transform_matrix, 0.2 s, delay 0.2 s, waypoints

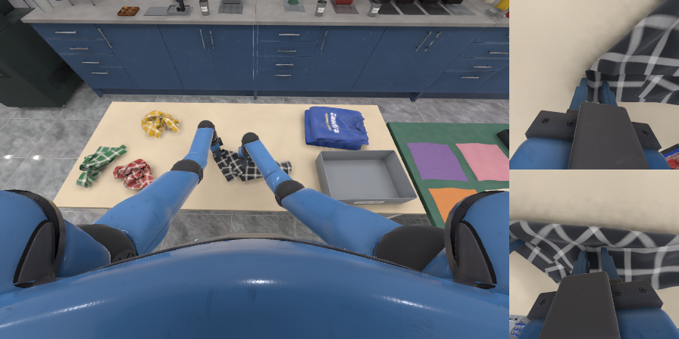R 584 51 24, 10 14 -98, -1 -99 -14, 26. L 644 214 14, 3 -6 -100, -92 -39 0, 26. Base. Head 0 62. Camera 94 0 850, 47 0 -88, 0 -100 0
right matrix: 0.995 -0.010 0.102 0.584 -0.024 -0.990 0.140 0.051 0.099 -0.142 -0.985 0.024; gripper: 0.026
left matrix: 0.388 -0.921 0.026 0.644 -0.919 -0.389 -0.060 0.214 0.065 -0.001 -0.998 0.014; gripper: 0.026
base: 0.000 0.000 0.000
head: 0.002 1.083

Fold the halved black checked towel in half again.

right matrix: 0.994 -0.010 0.105 0.584 -0.024 -0.990 0.136 0.049 0.103 -0.137 -0.985 0.024; gripper: 0.020
left matrix: 0.388 -0.921 0.030 0.643 -0.919 -0.389 -0.061 0.213 0.068 -0.004 -0.998 0.012; gripper: 0.020
base: 0.000 0.001 0.000
